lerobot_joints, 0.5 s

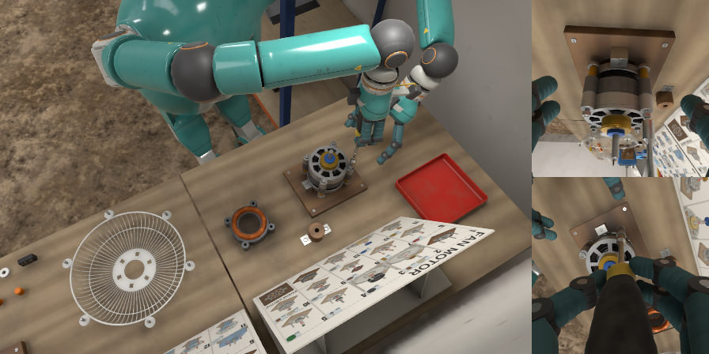R joints 145 30 -95 58 123 -93 91, 552 36 256, 0 1 -100, 82 -58 0, 15, tips 0 -17 145, 12 15 145, -12 16 146. L joints 123 70 -98 91 -41 62 19, 534 112 126, -12 -56 -82, 97 -23 1, 105, tips 0 61 146, 12 -60 147, -12 -61 147. Torso joints 387. Base. Camera 777 -405 930, -37 29 -88, 66 75 -3
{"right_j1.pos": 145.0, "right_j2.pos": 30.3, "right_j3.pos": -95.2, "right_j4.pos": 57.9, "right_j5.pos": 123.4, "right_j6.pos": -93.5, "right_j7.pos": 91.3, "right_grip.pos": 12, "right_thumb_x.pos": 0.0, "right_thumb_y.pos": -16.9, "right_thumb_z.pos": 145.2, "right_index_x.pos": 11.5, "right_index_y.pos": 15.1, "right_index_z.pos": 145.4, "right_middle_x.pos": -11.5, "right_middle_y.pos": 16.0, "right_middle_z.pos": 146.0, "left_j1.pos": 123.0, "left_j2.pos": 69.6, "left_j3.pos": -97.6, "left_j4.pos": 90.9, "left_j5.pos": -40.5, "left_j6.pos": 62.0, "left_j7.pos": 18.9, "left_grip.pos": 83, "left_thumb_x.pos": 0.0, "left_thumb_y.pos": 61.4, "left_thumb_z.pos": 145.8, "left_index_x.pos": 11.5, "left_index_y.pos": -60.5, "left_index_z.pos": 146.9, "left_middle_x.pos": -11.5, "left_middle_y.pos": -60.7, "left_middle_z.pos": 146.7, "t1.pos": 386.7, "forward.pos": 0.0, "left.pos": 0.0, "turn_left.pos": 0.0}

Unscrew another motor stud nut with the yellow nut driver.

{"right_j1.pos": 147.9, "right_j2.pos": 29.4, "right_j3.pos": -101.2, "right_j4.pos": 57.3, "right_j5.pos": 128.3, "right_j6.pos": -91.3, "right_j7.pos": 138.0, "right_grip.pos": 0, "right_thumb_x.pos": 0.0, "right_thumb_y.pos": 5.4, "right_thumb_z.pos": 135.0, "right_index_x.pos": 11.5, "right_index_y.pos": -3.0, "right_index_z.pos": 137.4, "right_middle_x.pos": -11.5, "right_middle_y.pos": -2.1, "right_middle_z.pos": 138.0, "left_j1.pos": 123.1, "left_j2.pos": 69.6, "left_j3.pos": -97.6, "left_j4.pos": 90.9, "left_j5.pos": -40.6, "left_j6.pos": 62.0, "left_j7.pos": 18.9, "left_grip.pos": 84, "left_thumb_x.pos": 0.0, "left_thumb_y.pos": 62.2, "left_thumb_z.pos": 145.9, "left_index_x.pos": 11.5, "left_index_y.pos": -60.6, "left_index_z.pos": 146.7, "left_middle_x.pos": -11.5, "left_middle_y.pos": -60.9, "left_middle_z.pos": 147.0, "t1.pos": 386.4, "forward.pos": -0.2, "left.pos": 0.0, "turn_left.pos": 0.0}
